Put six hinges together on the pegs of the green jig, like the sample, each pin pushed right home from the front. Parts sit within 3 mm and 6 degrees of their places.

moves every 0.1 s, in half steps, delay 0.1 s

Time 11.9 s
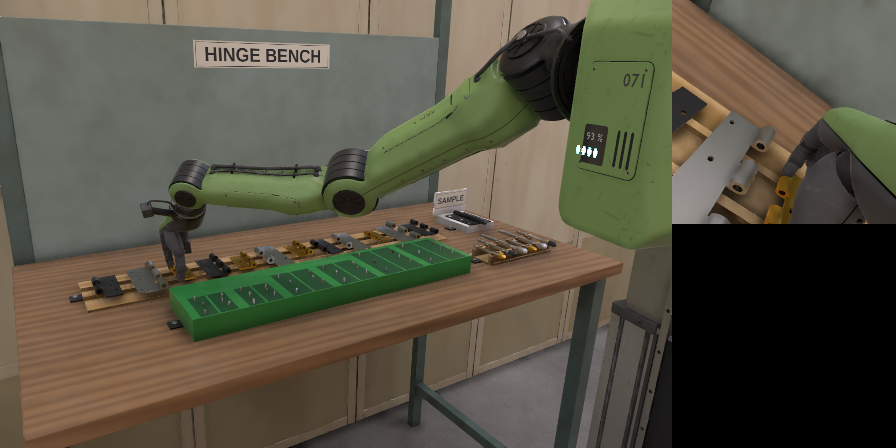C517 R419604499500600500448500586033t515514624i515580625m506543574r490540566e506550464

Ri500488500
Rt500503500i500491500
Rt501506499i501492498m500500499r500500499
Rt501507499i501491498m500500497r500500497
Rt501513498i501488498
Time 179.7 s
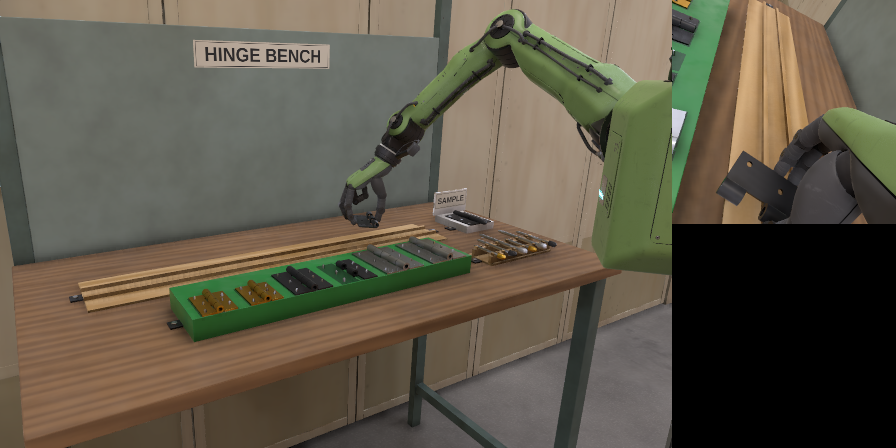C517 R517588547508600497401507490041t516519624i524575625m506575625r490543556e588490535

B490500523
B483499537
R501496496 B477499546
R501496496 B473499554
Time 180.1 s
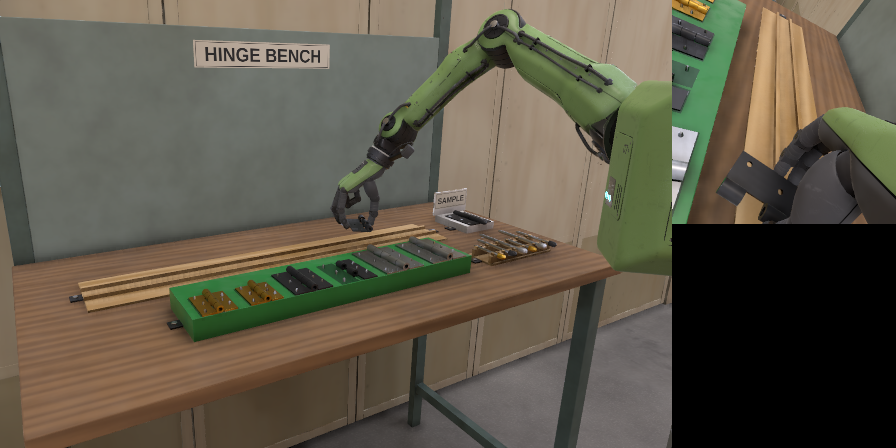C517 R510589535508600498402508481041t516519624i524575625m506575625r490543556e580490528

B470499560
R500498498 B469499564
B469499563
B472499559
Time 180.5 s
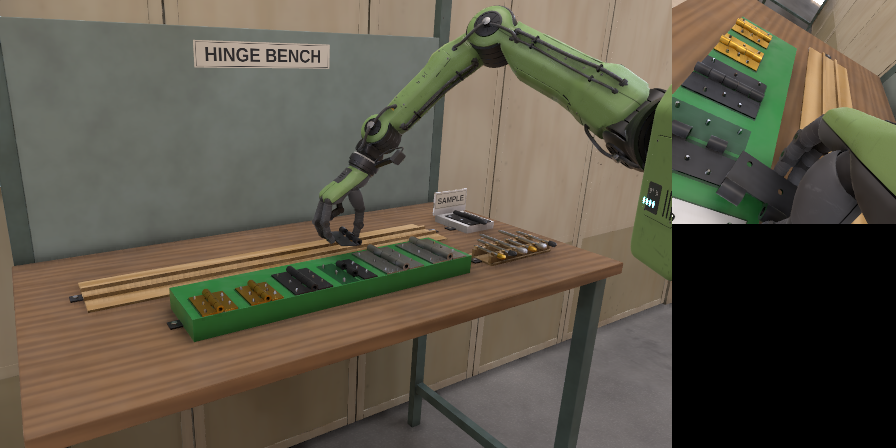C517 R502588508508600500408508462041t516519624i524575625m506575625r490543556e572490515

B476500550
R500500502 B482500538
B489501525
B496501512
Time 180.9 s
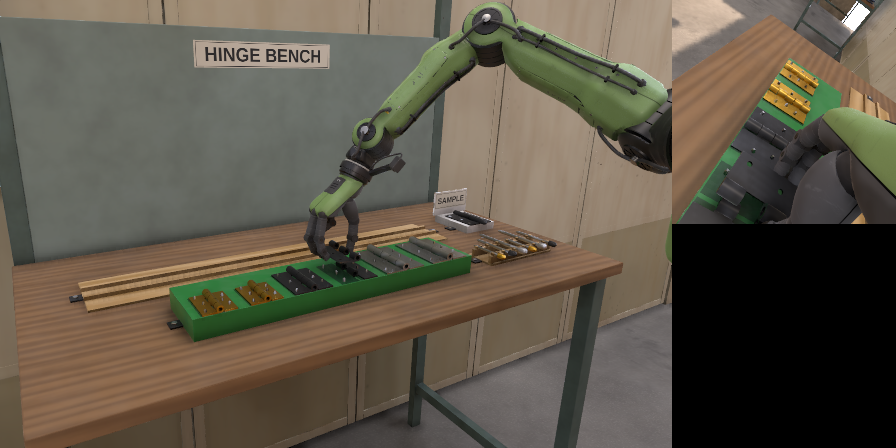C517 R500588489508600501414508449041t516519624i524575625m506575625r490543556e569490507

R497502504t500511498
hold
hold
R502498498
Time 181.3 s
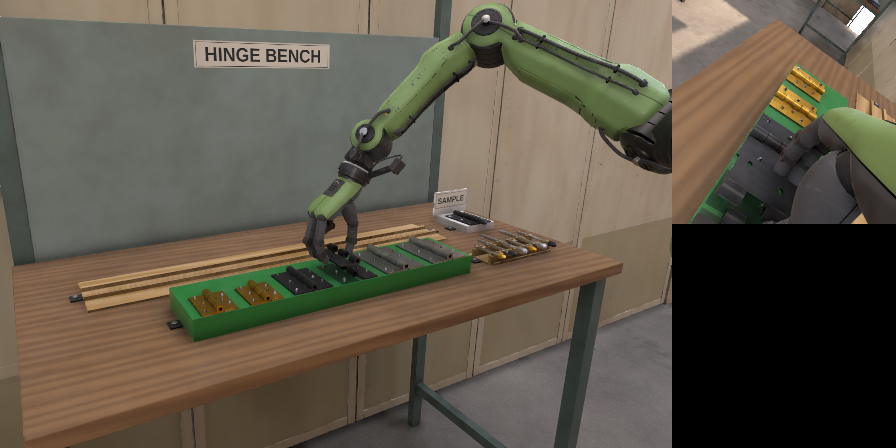C517 R499589488508600501414508449041t515519624i524575625m506575625r490543556e568490507

hold
hold
hold
hold
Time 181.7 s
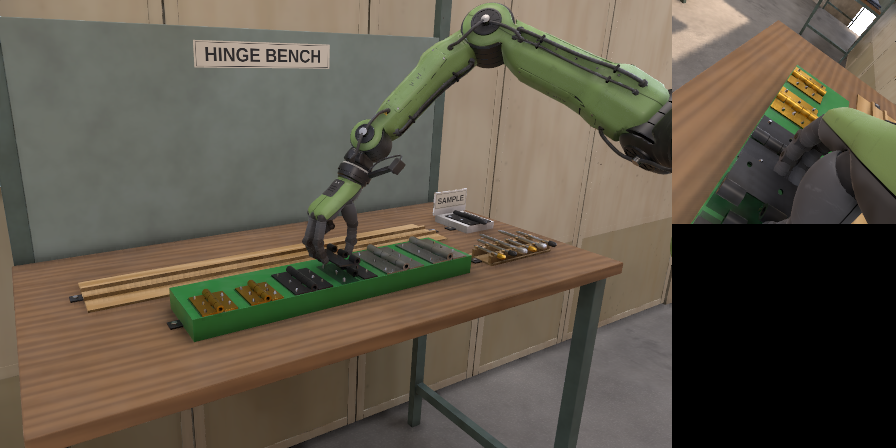C517 R499589488508600501415507448041t515519624i524575625m506575625r490543556e568490507

hold
R506506501 B500500500
R510516503500500502500
R511518506
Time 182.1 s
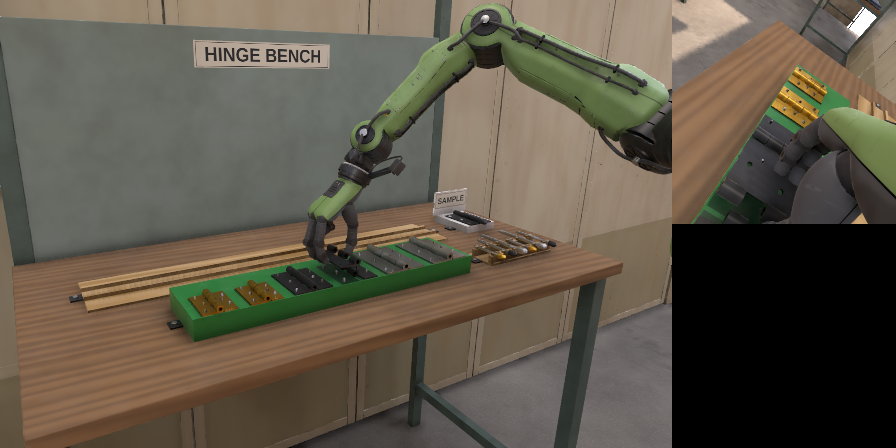C517 R500590488508600501415507448041t515519624i524575625m506575625r490543556e568491508

R509514505501500504500
hold
hold
hold
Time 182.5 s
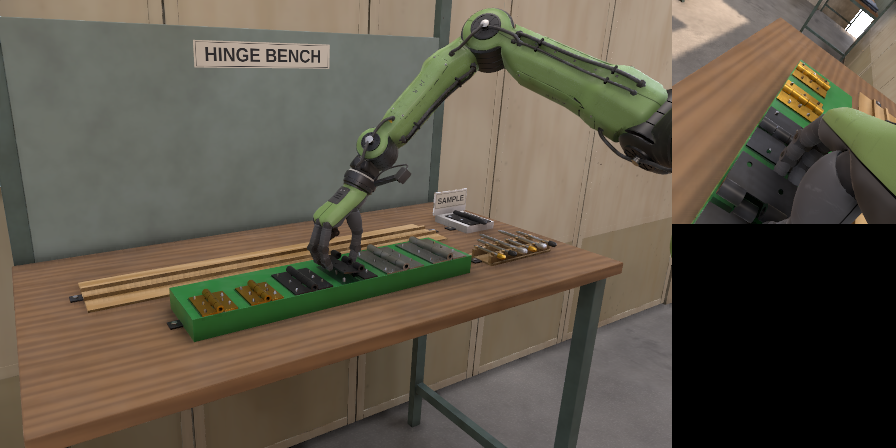C517 R502592488506600501414506448041t515519624i524575625m506575625r490543556e569492510

hold
hold
R500502500500502498500
hold
R500506498
